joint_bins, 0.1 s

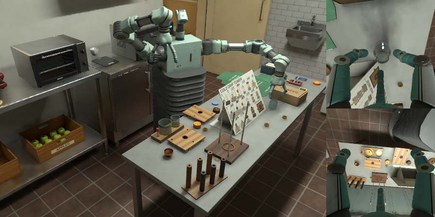R joints -29 134 68 100 -97 136 91, 365 -267 445, 0 0 -100, 0 100 0, 142, tips 0 -82 147, 71 41 147, -71 41 147. L joints 97 65 -102 77 -118 102 25, 503 507 102, 0 0 -100, 72 70 0, 66, tips 0 41 146, 36 -21 147, -35 -21 147. Torso joints 324. Base. Camera 1760 -871 1001, -79 34 -51, 40 92 -1

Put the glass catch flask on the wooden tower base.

128 128 128 128 128 128 128 255 128 128 128 128 128 128 128 128 128 127 127 128 128 128 127 129 115 128 126 128 126 129 128 130 129 128 128 128 128 128
